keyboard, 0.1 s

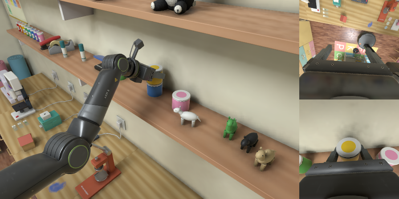R 10 379 716, 61 48 63, 71 0 -70, 63. L -844 264 802, 0 100 0, 77 0 -64, 110. Camera 1034, -2 58 82, 100 3 0

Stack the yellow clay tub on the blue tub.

R> z30
